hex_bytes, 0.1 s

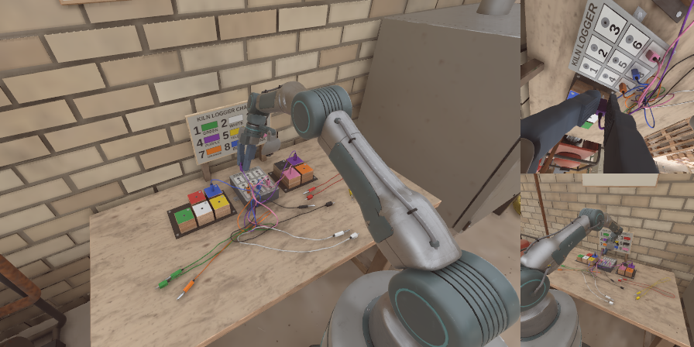R -78 605 765, -26 92 -31, 67 -5 -74, 13. Base. Camera 760, -2 64 77, 100 3 0

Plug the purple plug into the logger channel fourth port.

800800800800800800ECB800800800
